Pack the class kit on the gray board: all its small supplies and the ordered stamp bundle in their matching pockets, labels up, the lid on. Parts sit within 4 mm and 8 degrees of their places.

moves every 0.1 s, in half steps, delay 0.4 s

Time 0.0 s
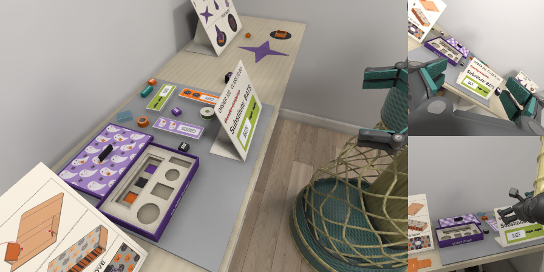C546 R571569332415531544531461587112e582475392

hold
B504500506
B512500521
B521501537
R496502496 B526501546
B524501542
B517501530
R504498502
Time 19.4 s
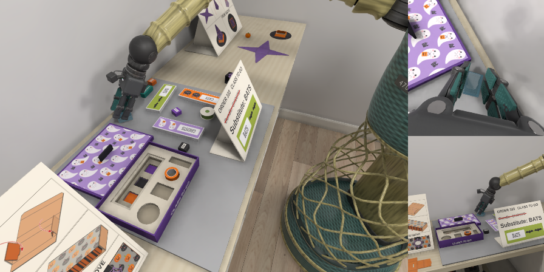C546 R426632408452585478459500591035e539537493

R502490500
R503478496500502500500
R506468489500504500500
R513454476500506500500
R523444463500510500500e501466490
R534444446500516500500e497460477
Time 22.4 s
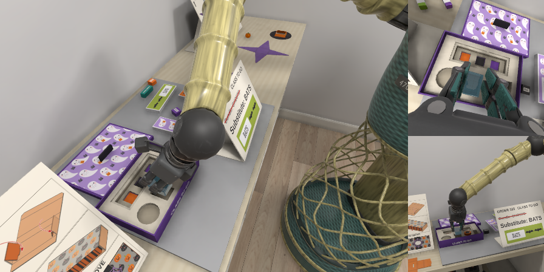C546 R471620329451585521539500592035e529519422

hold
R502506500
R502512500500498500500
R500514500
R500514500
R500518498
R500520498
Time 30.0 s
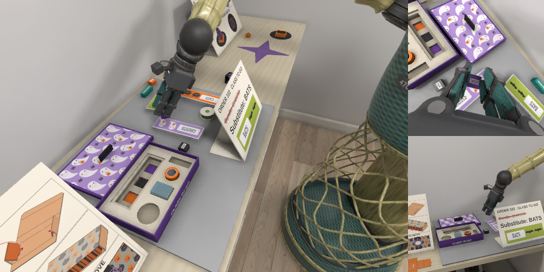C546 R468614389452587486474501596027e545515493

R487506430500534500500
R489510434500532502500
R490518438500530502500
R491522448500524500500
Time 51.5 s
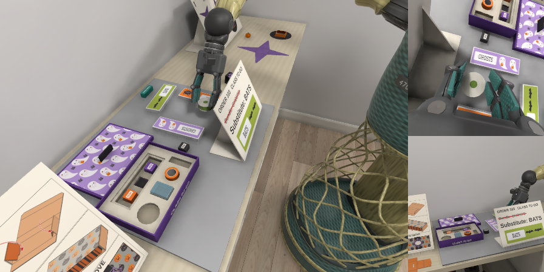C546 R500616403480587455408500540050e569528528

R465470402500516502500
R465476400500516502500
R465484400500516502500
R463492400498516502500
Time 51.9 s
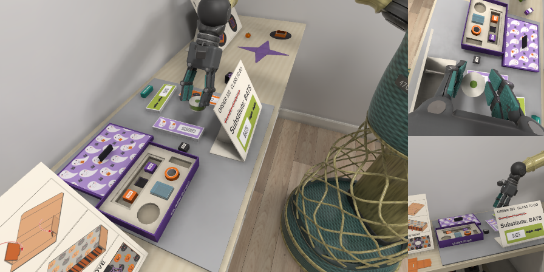C546 R494604388477588457412500548050e558518513

R463498398498516502500
R463502400500516502500
R463510400500516502500
R463516402500516502500
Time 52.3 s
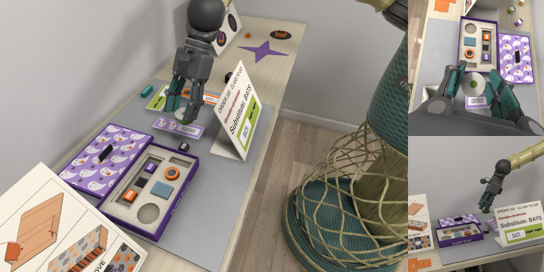C546 R484598364471588461420500560050e547509491

R465526404500514502500
R466536409500514502500
R469548419498514502500
R473556430498512502500
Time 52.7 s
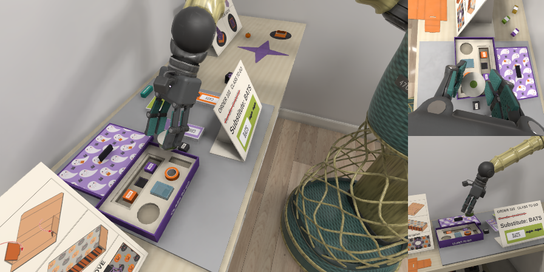C546 R476598341467588465427500569050e538507467

R479558449500508502500
R484554466500506502500
R490544483
R497534494
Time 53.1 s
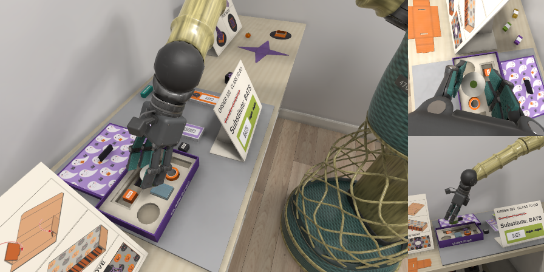C546 R469605323463588468435500576050e532511444

R498520500
R500510500
R502504500
R502502500
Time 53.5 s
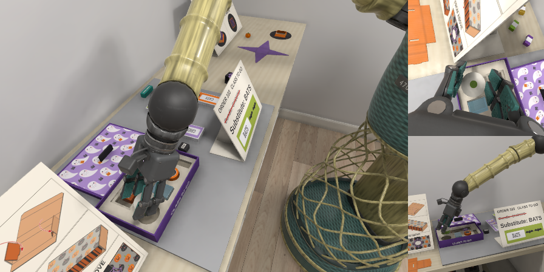C546 R465617312461587470439500579050e529518432

hold
hold
R500500500
hold
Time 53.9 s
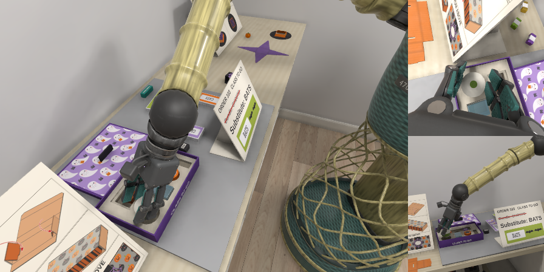C546 R464621312461587470439500579050e528520431

R500500502
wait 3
R500506500
R500512500
R500514500
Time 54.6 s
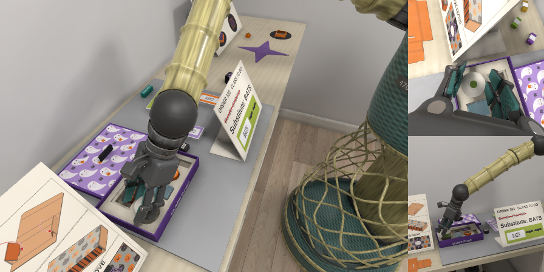C546 R464621312461587470439500579050e528520432

R500514498
R500518498
R500520500
R500516500
R500512502
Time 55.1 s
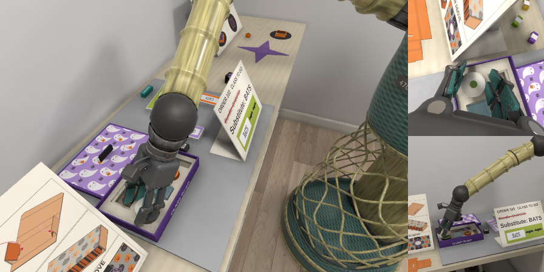C546 R464623312461587470439500579050e528521431

hold
hold
R500502500500502498510
R500502500500502498505
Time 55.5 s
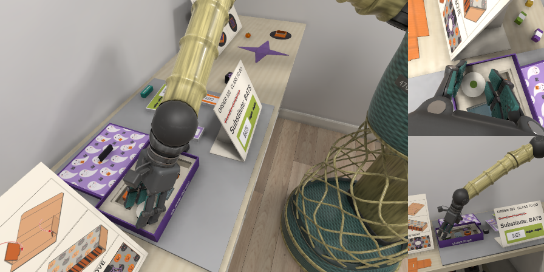C546 R464627312461587470439500579050e527523430

R500502500500500500500
hold
R502496500
R502488498
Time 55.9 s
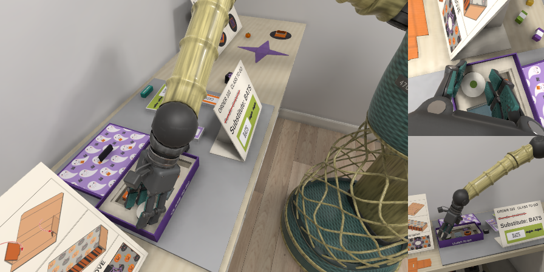C546 R464628312461587470439500580055e527524430

R502474500
R504454513500498502500
R508438527497494504500
R517436555495486505500
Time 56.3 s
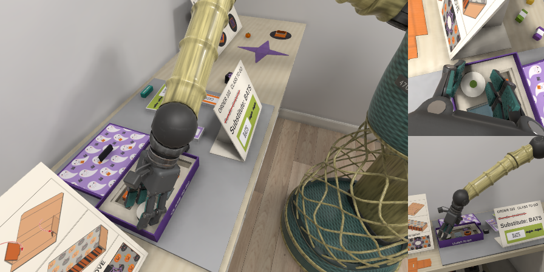C546 R464628313461587470439500580055e527524430

R526446578493482507500
R530460593491478509500e521482630
R531474597491476509494e524498636
R533488601489476509500
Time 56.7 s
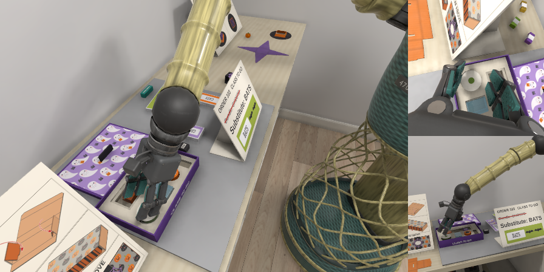C546 R465620314460587469438500579055e529518436

R533498601489476509500
R533508601489476509500
R533518599487476506500
R530532593489478505500
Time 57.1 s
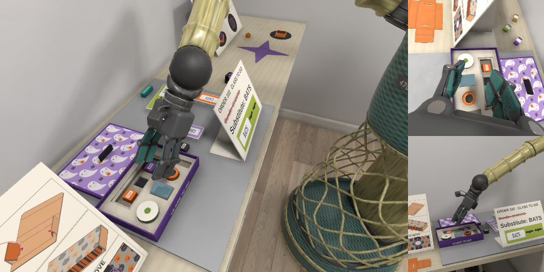C546 R472609334460581457426499568055e534513462

R527542582489480505500
R520548557492486503500
R511550536496492501500
R506540515
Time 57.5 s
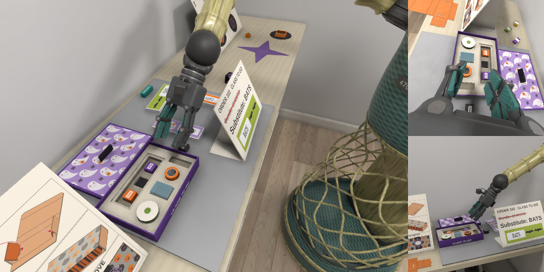C546 R478610354463575445417499555049e543517491

R502522502500498500500
R502510500
R500506500
hold
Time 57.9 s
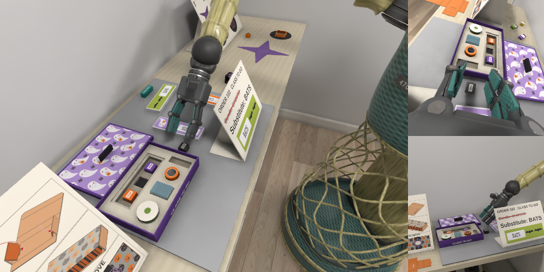C546 R484620370468570436410500544049e549526505

hold
hold
hold
hold
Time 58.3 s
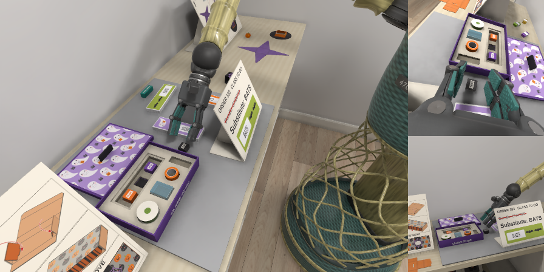C546 R484623371469569435410500543049e549527505

R502500498
hold
R500498498
hold
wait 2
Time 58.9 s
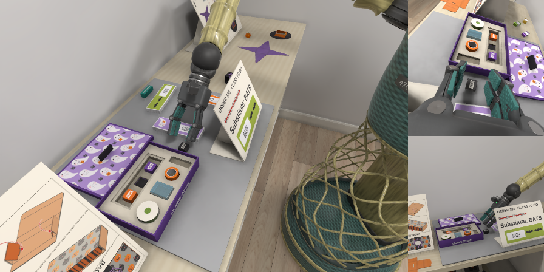C546 R484624371469570435410500543049e548527505

R500514500500498500500
R500528500500496500492
R500532500
R498530500500498500491
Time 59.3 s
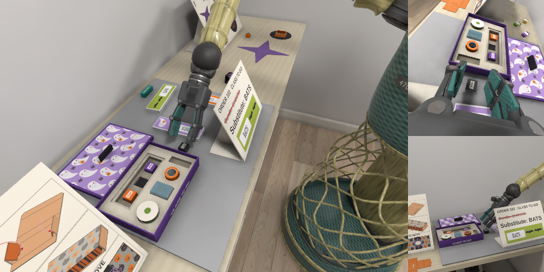C546 R484624371469570435410500543049e548527505

R500522500
R500514500
R500506500
hold
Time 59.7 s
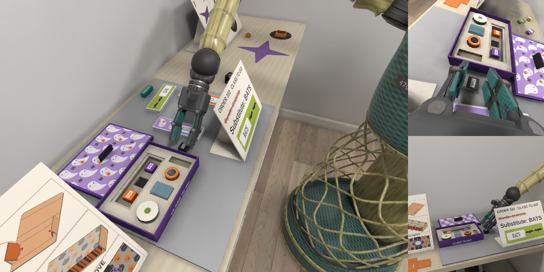C546 R484629371470570435409500541038e547529504

hold
R502498498500500500464
hold
R500500500
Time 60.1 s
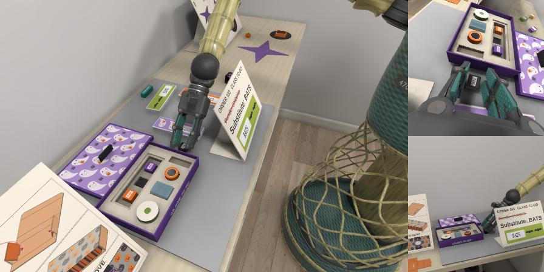C546 R484632371471570434409500541036e546531503

hold
hold
hold
R500496500
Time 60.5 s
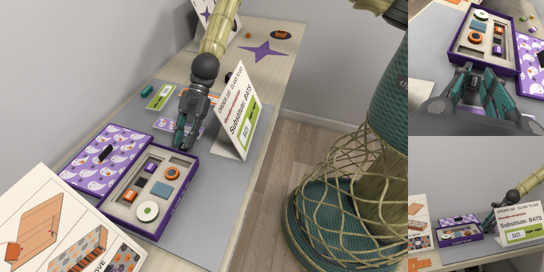C546 R484632371471570434409500541027e546531503

R500492500
R496482499500502500500
R488472502500506500500
R475460505500510500500
R461454507500516500500e505492505
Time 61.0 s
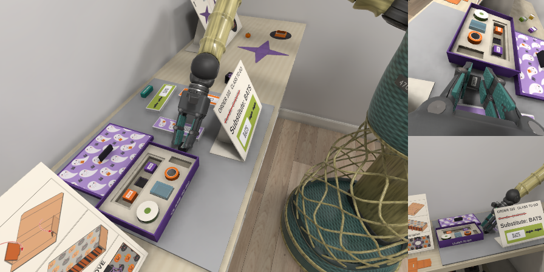C546 R484632371471570434409500541027e546531503

R446456509500524500500e503498505
R436458509500530500500e498506500
R434464507500534502500
R437472504500538502500
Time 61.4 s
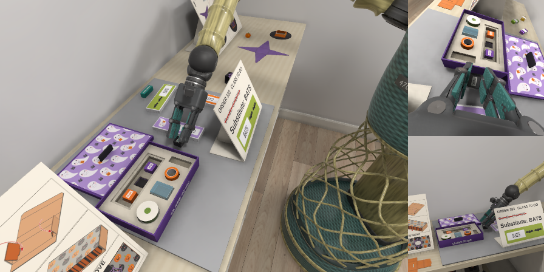C546 R480625372467569436411500546027e547528504

R442478498500538502500
R448482493500536500500
R455486488500538500500
R462488485502538502500
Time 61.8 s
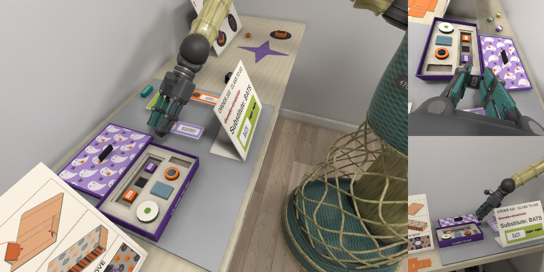C546 R466616374453570445424500565027e547529504

R468492480502538502500
R473494476500538500500
R480496471500536500500
R484496468500536502500
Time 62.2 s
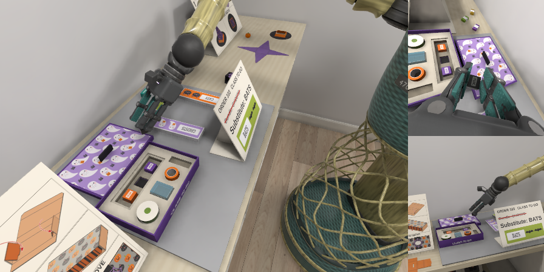C546 R456613373442570458443501582027e543532498

R491500464500538502500
R495502459502538500500
R502504454502536500500
R509504451500536500500
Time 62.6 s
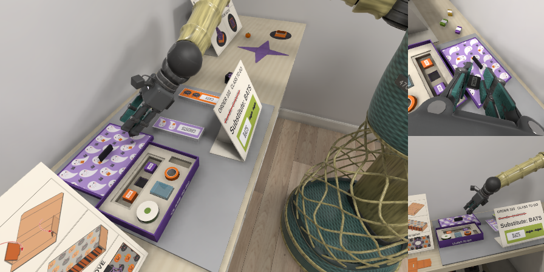C546 R449611367431570479471500596027e537534486

R515508448500538500500
R520512444502538500500
R524518441502534498500e483520403
R528520441500530498500
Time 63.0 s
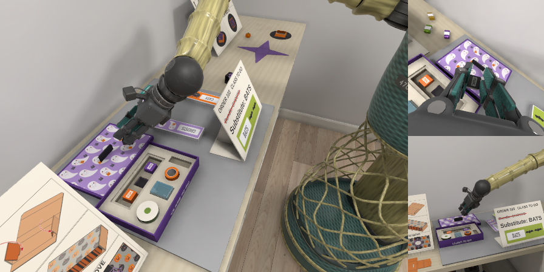C546 R448612359428569499498500600027e530534470

R529524449500526500500
R526526459502520500500
R516524472502512500500
R508520485500506500500
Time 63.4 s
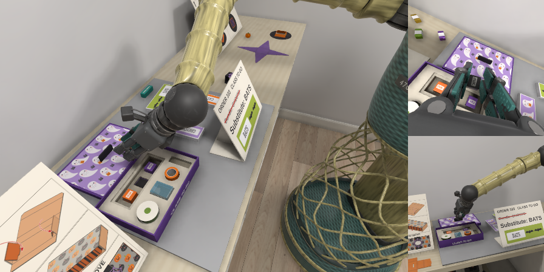C546 R452614346431570518525500597027e526537449

R505514497
R504508499
R502504498500500500500
hold
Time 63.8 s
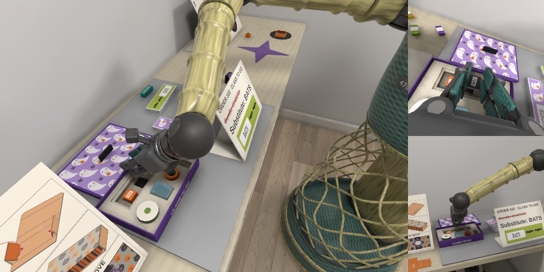C546 R456619338433569527538500593027e524541435

hold
hold
hold
R500512498
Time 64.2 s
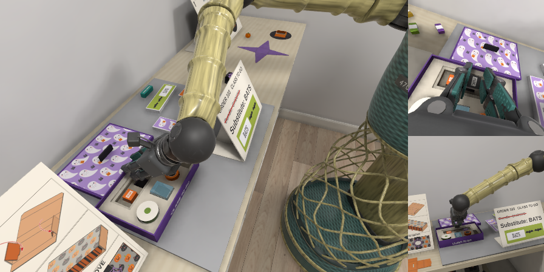C546 R457621338434569528538500592027e524542433

R500524498
R500530500
R498528500
R500520500
R500514500
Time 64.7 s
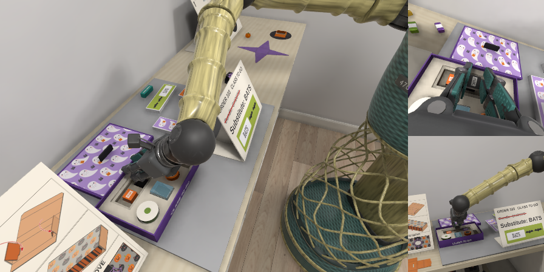C546 R457623338434570528538500592027e524543433

R500514500
R500516500500502500500
R500512500
R500506500
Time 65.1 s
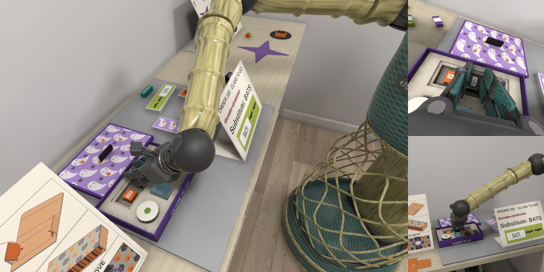C546 R457628338433569528538500592027e524546432

hold
hold
R500502500500500500510
R500502500500500500505
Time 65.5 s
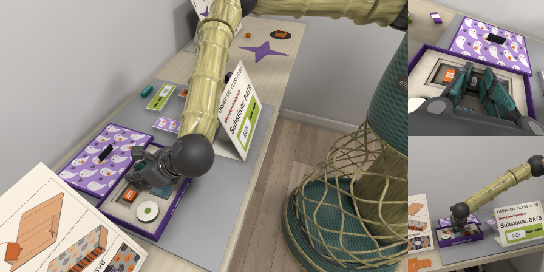C546 R457631338434569528539500592027e523548431

R500502500
hold
R502492500
R502482500
R500464502500498500500
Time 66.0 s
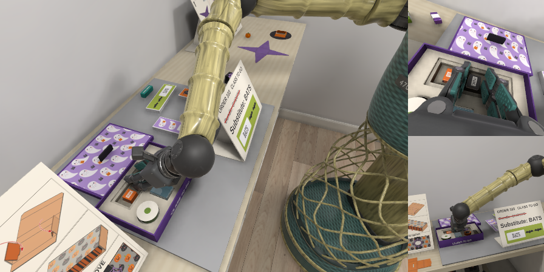C546 R457631338434569528539500592034e523548431

R499446504
R497438522498490498500
R492440547499478494500
R486450573497470492500
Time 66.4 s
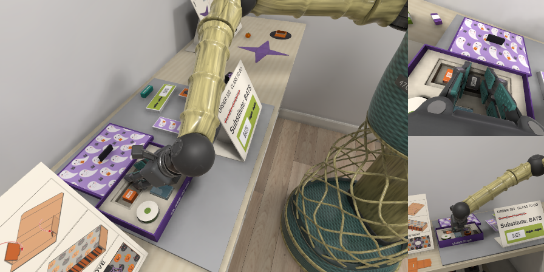C546 R457630338434569528539500592032e524547432

R485464583497466492500
R484476585499464492512
R485480583499464490500e530490623
R486484585499462490500e534498620
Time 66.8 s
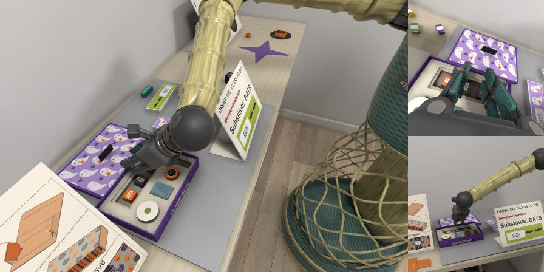C546 R456619341433570524533500594032e525539442

R484488587499462490500e539498614
R484490587501464490500e541498602
R487494583501464490500
R487496583503462490500
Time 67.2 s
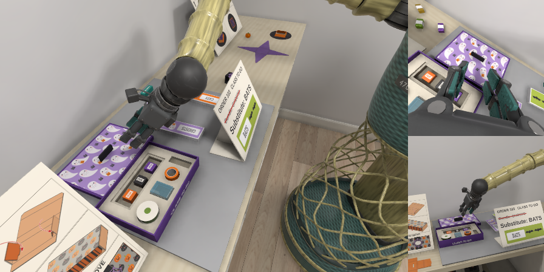C546 R453611361434575503505500600044e530534469

R484496585503462492500
R484498585503464492500
R486500585503464490500e536516561
R487502583505464491500e533522555
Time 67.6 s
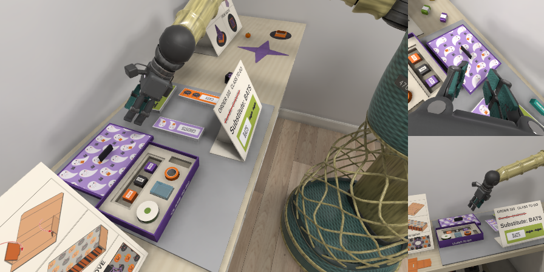C546 R450609380442580486477500597044e539534492

R484506585505464493500e528526546
R484508585507462493500
R486510585507462493500
R487510583507464495500
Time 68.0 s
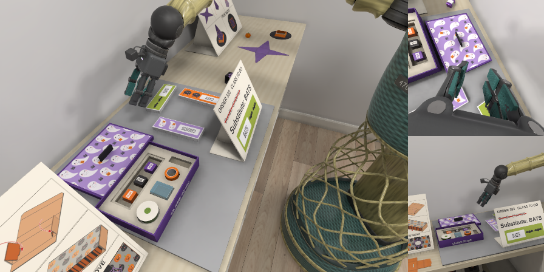C546 R447609399453584473450500587044e548535507

R486514585509464495500
R487520581509464495500
R485528579509466495500
R489534567506470497500
